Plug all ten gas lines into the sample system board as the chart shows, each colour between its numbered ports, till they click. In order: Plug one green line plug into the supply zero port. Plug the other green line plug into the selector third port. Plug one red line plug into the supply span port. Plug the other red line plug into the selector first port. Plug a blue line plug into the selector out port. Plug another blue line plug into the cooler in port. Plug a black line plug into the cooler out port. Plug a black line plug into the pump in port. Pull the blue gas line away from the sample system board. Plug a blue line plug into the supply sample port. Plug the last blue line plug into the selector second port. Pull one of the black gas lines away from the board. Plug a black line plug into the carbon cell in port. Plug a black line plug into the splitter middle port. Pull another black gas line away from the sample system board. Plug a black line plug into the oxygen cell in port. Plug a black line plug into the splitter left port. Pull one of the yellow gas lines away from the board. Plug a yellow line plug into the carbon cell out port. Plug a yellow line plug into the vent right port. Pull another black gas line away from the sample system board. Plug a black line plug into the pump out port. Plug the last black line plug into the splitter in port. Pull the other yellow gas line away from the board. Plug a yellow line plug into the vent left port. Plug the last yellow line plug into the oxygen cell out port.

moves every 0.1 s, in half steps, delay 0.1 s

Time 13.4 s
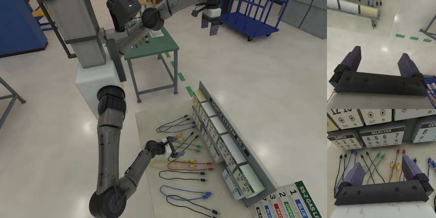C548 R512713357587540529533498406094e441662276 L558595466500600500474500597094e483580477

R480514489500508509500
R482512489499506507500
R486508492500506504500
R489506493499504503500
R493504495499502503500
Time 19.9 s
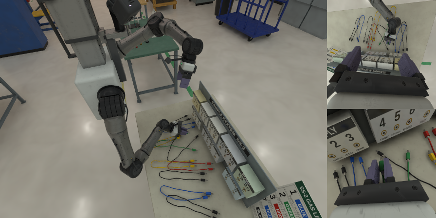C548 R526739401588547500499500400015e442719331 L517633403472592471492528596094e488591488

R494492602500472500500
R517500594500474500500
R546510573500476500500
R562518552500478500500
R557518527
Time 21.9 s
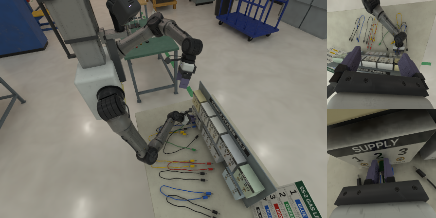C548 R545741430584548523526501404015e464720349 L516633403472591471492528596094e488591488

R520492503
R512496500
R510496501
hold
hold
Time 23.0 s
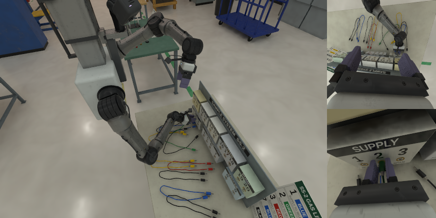C548 R545741430585547523526501404021e464720349 L517633404472592471492528596094e488591488

R492486498
R483474491500502500500
R479468471501510502500
R477468447500520500500
R479476422500530500500
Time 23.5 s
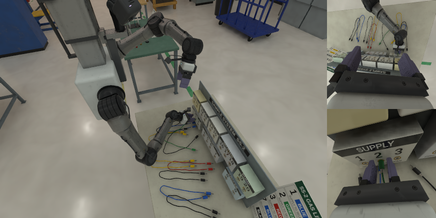C548 R542737427586547520523500403027e462720347 L517633404473592471492528596094e488591488

R482484404500534500500
R485490396500538500500
R485492396500538500500e452502472
R483502397500538500500
R483512397498538501500
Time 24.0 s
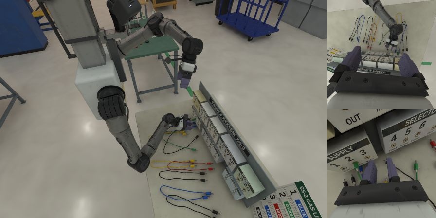C548 R537732403588547494493501400027e450721338 L517633403472592471492528596094e488591488

R482530400497540499500
R484546410499538498500
R489566437500532500500
R495578464500522500500
R503566485500512500500
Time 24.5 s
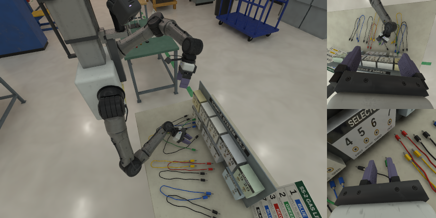C548 R532742379581547466461500408027e440721334 L516633403472592471492528596094e488591488

R505546493
R505524497
hold
hold
hold
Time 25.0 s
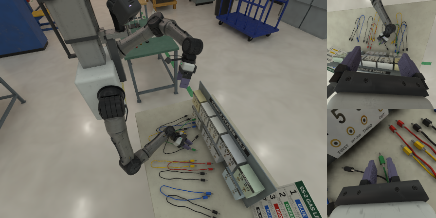C548 R533752377580547462456501410027e439721337 L517633403472592471492528596094e488591488

R509500495
R520500491500498500500
R529502486
R531508485498496501500
R519516489
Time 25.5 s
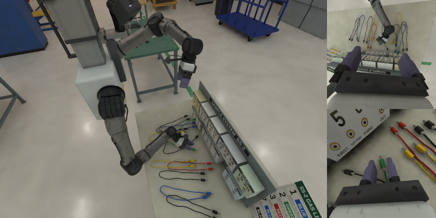C548 R536753375580547462457501410027e442721336 L517633403473592471492528596094e488591488

R507522496500498500500
R498518501
R497512502
hold
hold
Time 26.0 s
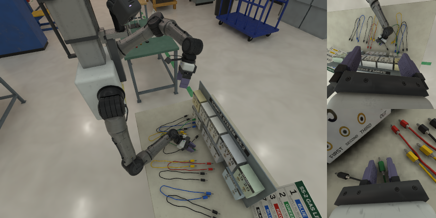C548 R539757374580547463459500409027e443721335 L517633404472592471492528596094e488591488

hold
hold
R498500501500500500472
hold
hold
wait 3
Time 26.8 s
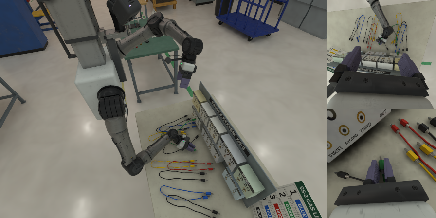C548 R538757374580547464459500409015e443721335 L517633403472592471492528596094e488591488

hold
hold
R499486498
R499472498500496500500
R507466496500484500500
R514468492500470500500
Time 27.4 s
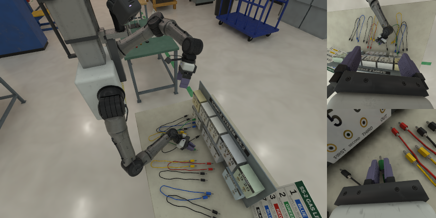C548 R538753374581547466461500408015e443720334 L517633404472592471492528596094e488591488

R518470487500462500500
R522474485500462500500
R524476486500462500500
R524478486500462500500
R523476484500462500500
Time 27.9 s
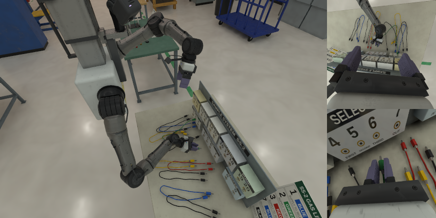C548 R544746371588547494493500400015e447712316 L517633404472592471492528596094e488591488

R523476484500462500500
R524478486502462499500
R525482488500468500500
R529492495501480502500
R532500500
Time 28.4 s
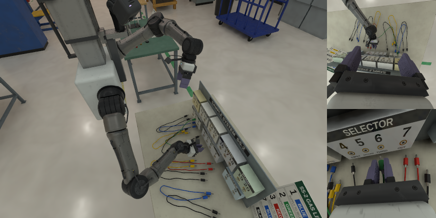C548 R550741367586547521524500403015e456697300 L517633403472592471492528596094e488591488

R521504504
hold
hold
hold
R510502501499504498500
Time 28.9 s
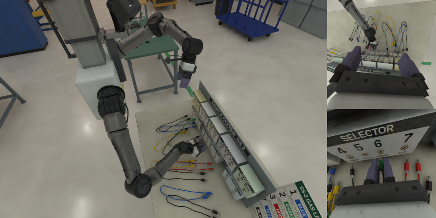C548 R554741368585547523526500403015e460696300 L517633403472592471492528596094e488591488

R517502502501508497500
R518500504
R515500503
R516500505
R518500508
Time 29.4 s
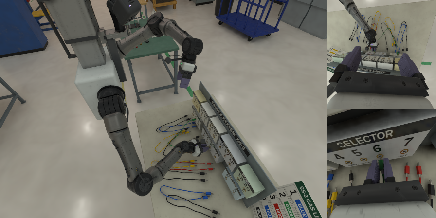C548 R557741368586546520523500403015e461698303 L517633403472592471492528596094e488591488

R523496508
R526494508
R525492507
R529492507
R532492507
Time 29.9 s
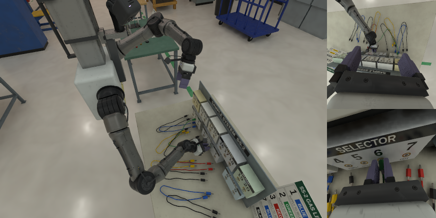C548 R560741369586548520523500403015e465698305 L516633403472591471492528596094e488591488

R524492505
R515494503
R510496501
R507496501
R507496501501502497500
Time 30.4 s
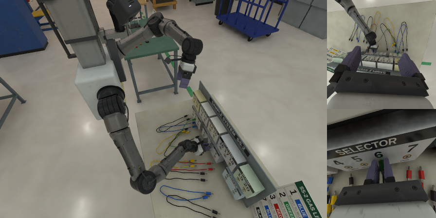C548 R561741370586547520523500403015e465698305 L516633403472592471492528596094e488591488

hold
hold
R504498500501500497510
R502500499501500497507
R499500498
hold
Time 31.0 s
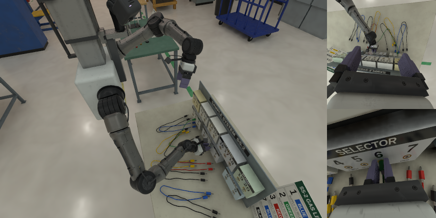C548 R561741370586547520523500403015e465698305 L517633404472592471492528596094e488591488

hold
R498498501500502500506
R493486499
R485476495
R480472481500502500500
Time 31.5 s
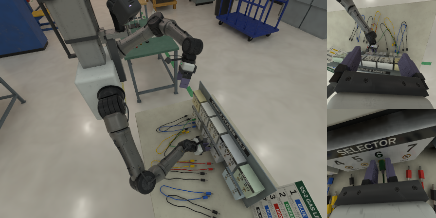C548 R560740370586546520522501402022e464698305 L517633404472592471492528596094e488591488

R478478469500504500500e478484473
R478504446500508500500
R480532424498512501500
R484556419498514501500
R489564432500512500500
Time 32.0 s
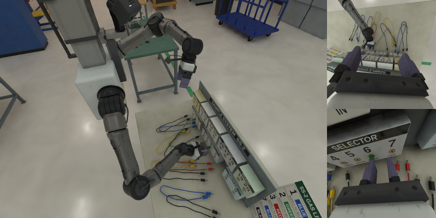C548 R554739358587547515516500401028e457694298 L517633404472592471492528596094e488591488

R496558461500508500500
R503542485
R507522496
hold
hold
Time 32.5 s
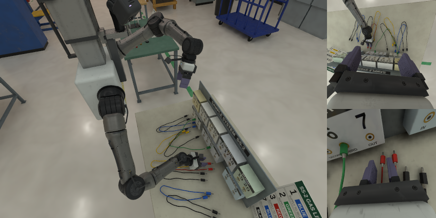C548 R554752349588547509511500401028e452698300 L517633404472592471492528596094e488591488

hold
R511504503
R521510504
R529516507
R528518505
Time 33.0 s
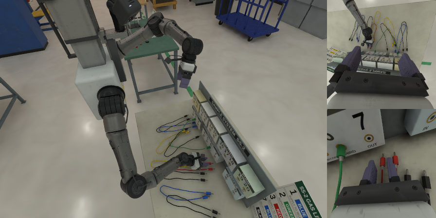C548 R557753349588547509510500401028e453699302 L517633403473592471492528596094e488591488

R520514503
R507508501
R499506498
R497506499
R500504500
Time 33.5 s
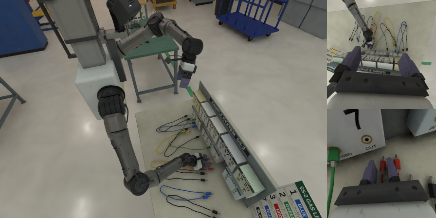C548 R560756349588547509510500401028e456701305 L517633403472592471492528596094e488591488

hold
hold
R500500500500500500472
hold
hold
hold
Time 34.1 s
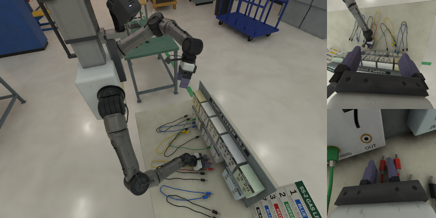C548 R560756350588547509510500401023e456702305 L517633403472592471492528596094e488591488

hold
hold
R497496499
R494484501
R484468504
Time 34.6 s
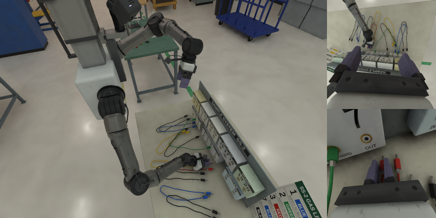C548 R560756350588547509510500401014e456701305 L517633404472592471492528596094e488591488

R459452512500496500500
R433442524500494500500
R419442539500494500500e461476467
R416448555500494500500
R427460574500494500500
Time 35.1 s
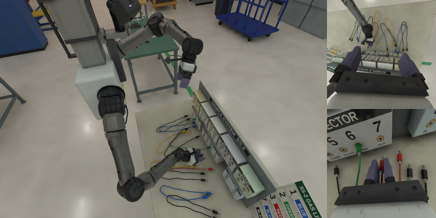C548 R547744355587547512514500401014e450695297 L517633403472592471492528596094e488591488

R441472591500494500500
R456482605502494499500
R466490611502494499500
R481498612500492500500
R492502611500492500500
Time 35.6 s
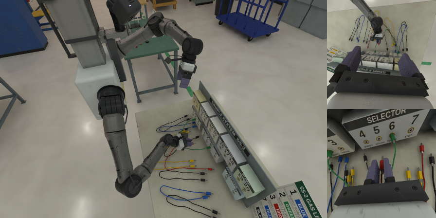C548 R533737379587547516519500402014e447703304 L517633404472592471492528596094e488591488

R504504608500494500500e519554586
R511508604500494500500e521548589
R517510599501494502500
R523510588501494502500
R528512562
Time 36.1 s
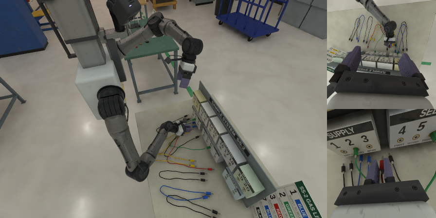C548 R534738407586547521524500403014e454715326 L516633404472592471492528596094e488591488

R530512533
R519508510
hold
hold
hold
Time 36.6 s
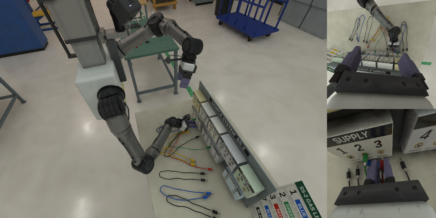C548 R540740416585547523526500403014e459717335 L517633403473592471492528596094e488591488

hold
R510500506501492497500
R519500510501484497500
R521500509500488500500
R517500506
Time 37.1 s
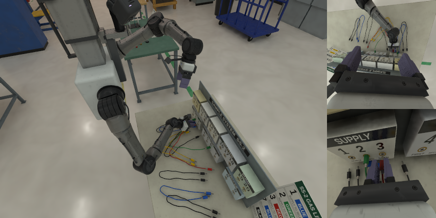C548 R543741417584546529532500405014e461716334 L517633403472592471492528596094e488591488

R515500505
R518500504
R524496505
R527492508
R527492508
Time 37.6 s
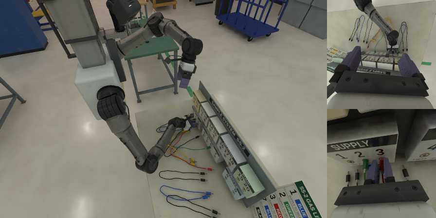C548 R546741418583548529533500406014e465715335 L516633403472592471492528596094e488591488

R530492508
R530490508
R525490507
R517492506
R511496503
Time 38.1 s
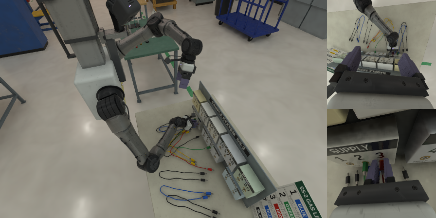C548 R548741418582549529533500406015e468715336 L516634403472591471492528596094e488591488

R509496504
R509496504
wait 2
R504498502501498497510
R501498502501498497507
R500500500
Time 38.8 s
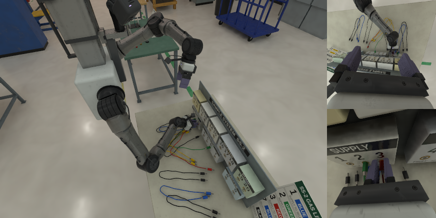C548 R548741418583548529533500406015e467715335 L516633403472592471492528596094e488591488

hold
R498500501
R497496499502500499503
R492484498
R485474490500502500500
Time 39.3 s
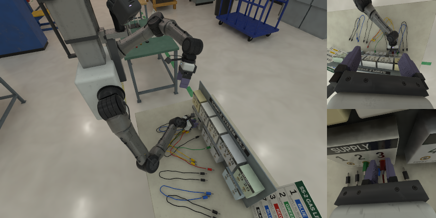C548 R547740418583547530534500406022e466715335 L517633404472592471492528596094e488591488

R484472472
R490476450500506500500e484490461
R502488418500510500500e477484444
R511502397500512500500e477476430
R515508385500512500500e478468425
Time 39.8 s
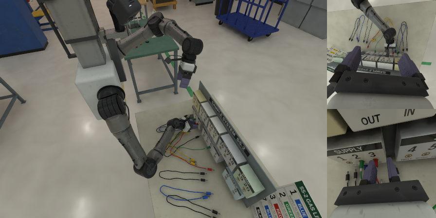C548 R545734408584547526529501404028e463713326 L517633404472592471492528596094e488591488

R516506383500512500500e476464426
R514506384500512500500
R514508384500514500500
R516512383500514500500
R515516385500512500500
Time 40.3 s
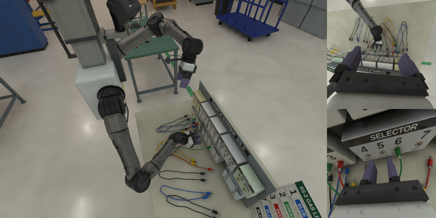C548 R548736377587547517519501402028e456703307 L517633403472592471492528596094e488591488

R514526386497512499500
R513536389497514499500
R514544400500512500500
R515550413500510500500e477502497
R514548444500508500500e484516512
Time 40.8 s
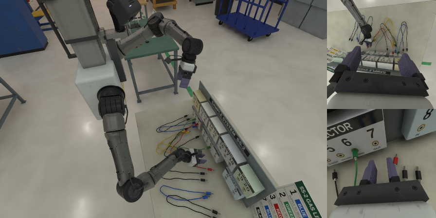C548 R551744348588547507508500400028e450695296 L516633403472592471492528596094e488591488

R509540476e493520520
R507522496e499514514
hold
hold
hold
